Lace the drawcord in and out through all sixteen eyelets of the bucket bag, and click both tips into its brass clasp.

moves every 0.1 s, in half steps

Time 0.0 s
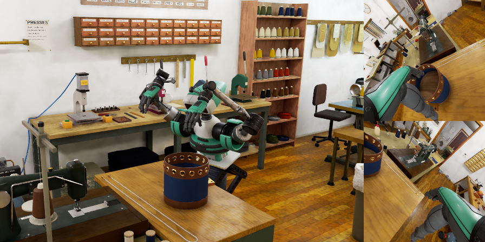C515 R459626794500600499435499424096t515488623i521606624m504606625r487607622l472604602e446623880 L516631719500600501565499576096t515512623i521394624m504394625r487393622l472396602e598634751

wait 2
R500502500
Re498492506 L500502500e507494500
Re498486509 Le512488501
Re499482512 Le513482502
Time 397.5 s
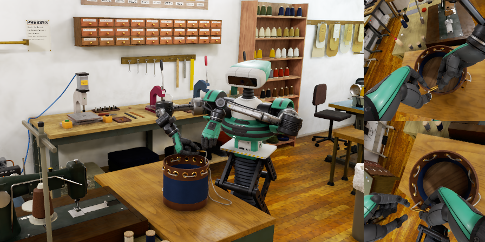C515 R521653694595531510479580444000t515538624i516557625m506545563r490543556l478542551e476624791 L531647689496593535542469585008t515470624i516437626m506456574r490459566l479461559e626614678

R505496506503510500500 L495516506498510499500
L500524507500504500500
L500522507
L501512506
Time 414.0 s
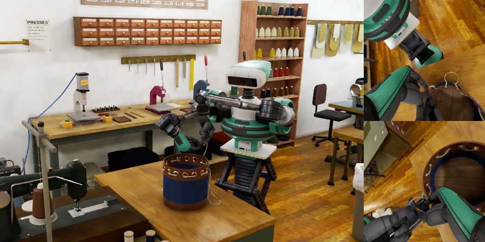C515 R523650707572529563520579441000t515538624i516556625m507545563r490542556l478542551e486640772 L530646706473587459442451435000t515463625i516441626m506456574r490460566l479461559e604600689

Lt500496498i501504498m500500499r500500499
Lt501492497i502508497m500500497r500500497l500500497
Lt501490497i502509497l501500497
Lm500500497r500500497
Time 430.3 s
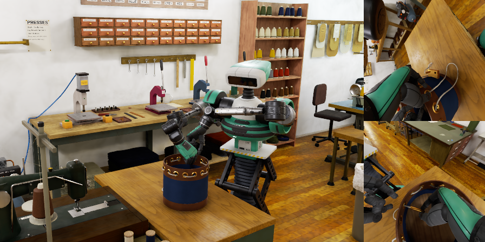C515 R512666691499588548585526454000t514537624i516556626m506545563r490542556l478542551e496632758 L521664713502582443582466455006t515468624i516439625m506457574r490460566l478461559e610600686

hold
hold
R494492485 Lt500502500i500498500
R486486472 L500498500500498500500
R485484471503508500500 L500496497504494501500
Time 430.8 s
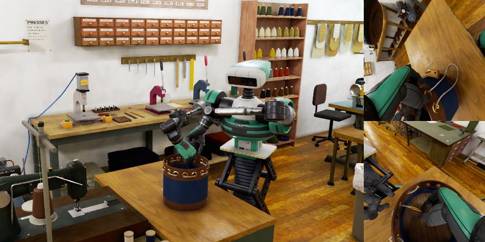C515 R510664688500587549585526454000t514537624i516556626m506545563r490542556l478542551e499630755 L521663713502582443583466455008t515470624i516438625m506456574r490460566l478461559e610600686

R487484480507518500500 L498492496508488503500
R488484496511532498500 L496486492512478504500e504492501
R487486510516544499500t503513496r500501500 L494480491516470505500
R487488518518548499500e463506535 L493478490518468506500
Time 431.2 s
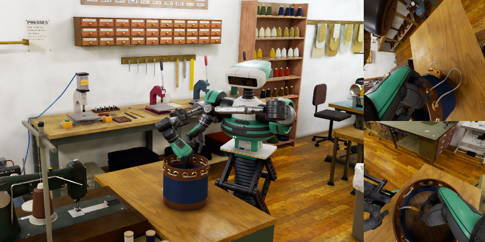C515 R508661688514582555571531436000t515537625i516556626m506545563r490543556l478542551e499628754 L520661712509588453591473467008t515470624i516438625m506456574r490460566l478461559e610600686

R488486519518550499500 L493476490520466507500
R490486517520550497500 L495476486520466507500
R490488517520550497500 L495478484518466506500
R490488517520550497500 L495478484518468506500
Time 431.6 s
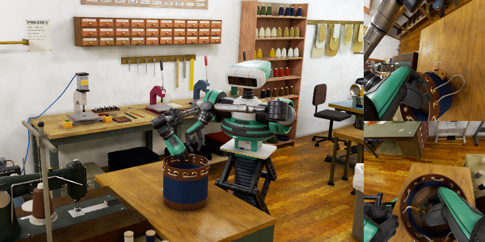C515 R507659691533575557548539421000t515537625i516556626m506545563r490543556l478542551e491630762 L519657709514593466597480485008t515470624i516438625m506456574r490460566l478461559e612600685

R488486519520552497500 L494480485520468507500
R490488520520552497500 L494480485520468507500
R490488520518550499500 L495480484518468506500
R491488521518550499500e471500551 L493480482518466506500e506496502
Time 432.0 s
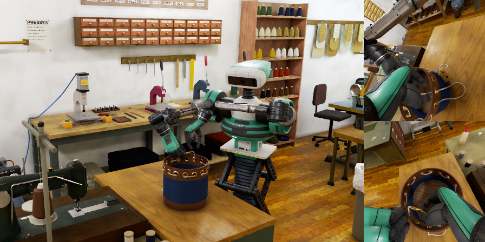C515 R505655695557566549513551415000t515537625i516556626m506545563r490543556l478542551e485632772 L518652706515598486599486509008t515470624i516438625m506456574r490460566l478461559e614601684

R491490521520550497500e472496554 L493480482521468506500e506496499
R493490522518550496500 L492482484521468506500
R493492522518550496500 L492484481520468507500
R495492524518550499500 L489484482520468507500
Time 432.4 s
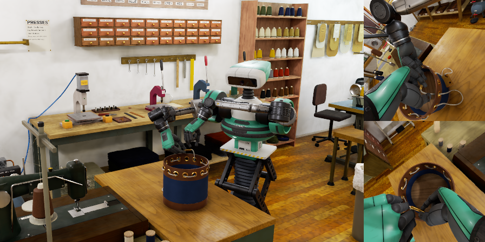C515 R504653699574559533484562423000t515537625i516556626m506545563r490543556l478542551e479632783 L516649703512599504594487531008t515470624i516438625m506456574r490460566l478461559e615601684

R496494525520550497500 L489486482521468506500
R501494526518550496500 L489488482519468505500
R502494527518550496500 L489490482518470506500
R502494527516548495500 L489492482518472506500
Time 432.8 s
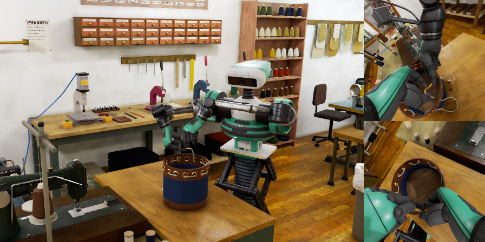C515 R505652703582555514463571440000t515537625i516556626m506545563r490543556l478542551e476631795 L513647700506598519587485547008t515470624i516438625m506456574r490460566l478461559e615602683

R502494524515544496500 L488496483516474505500
R501494516511530498500 L492506491513480502500
R501496508506516499500 L496516499507490500500e497502500
L499524502502496501500
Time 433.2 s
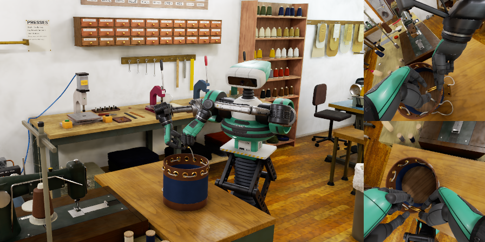C515 R505652707585553498451576456000t515537625i516556626m506545563r490543556l478542551e475631801 L511648698501596529579482558008t515470624i516438625m506456574r490460566l478461559e615603683

L500526507
R500498500 L501518506
L500506503
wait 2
L502498501
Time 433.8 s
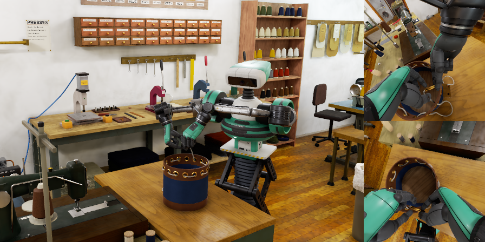C515 R505651707585553498452576456000t515537625i516556626m506545563r490543556l478542551e475631802 L511651699500596528579483558008t515470624i516438625m506456574r490460566l478461559e615605683

L502496501
hold
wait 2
Rt501513495 Lt500495500i500504500
L500498500
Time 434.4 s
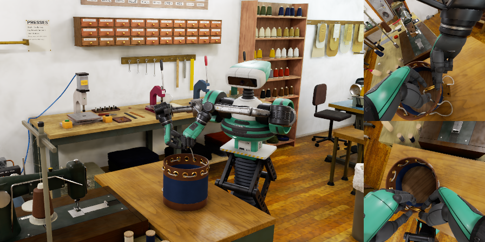C515 R505651707585553498452576456000t515537625i516556626m506545563r490543556l478542551e475631802 L511651699500596528579483558007t515469624i516438625m506456574r490460566l478461559e615604683

Lt500495500i500504500
Lt499495500i500504500
Lt499496500i500504500
Lt500495500i501505500
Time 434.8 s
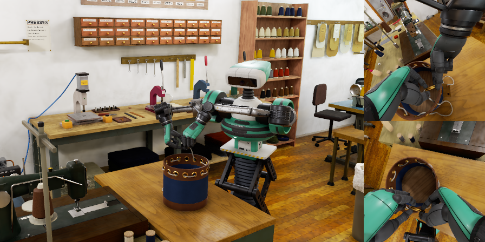C515 R505651707585553498452576456000t515537624i516556626m506545563r490543556l478542551e475631802 L511651699500596528579483558000t515464625i516442626m506456574r490460566l478461559e615604683

Lt501497499i501503499
Lt501493497i501507497m500500498r500500498l501500499
Lt501490496i501509496m501500497r500500497l501499497
hold
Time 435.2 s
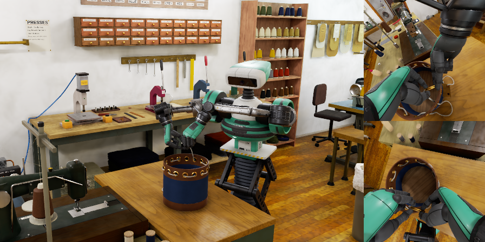C515 R505651707585553498452576456000t515537624i516555626m506545563r490543556l478542551e475631802 L511651699500596528579483558000t515463624i516444625m506456573r490460564l479461558e615604683

Lt501489497i502510497m500500497r500500497
Lt501490497m500500497r500500497l500500498
Lm500500497l500500498
Lm500500497r500500497l500500498
